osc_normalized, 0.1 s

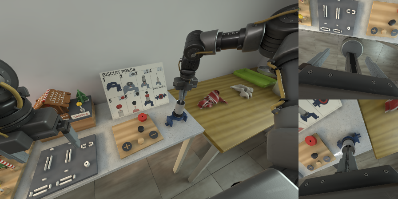R 537 -354 1047, 0 0 -100, -13 -99 0, 7. L 343 174 1154, 0 0 -100, 0 -100 0, 110. Base. Camera 131 -27 1440, 73 -24 -64, -31 -95 0

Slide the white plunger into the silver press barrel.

[0.000, 0.000, 0.000, 0.000, 0.000, 0.000, 0.56, 0.000, 0.000, 0.000, 0.000, 0.000, 0.000, -1.00, 0.000, 0.000, 0.000]
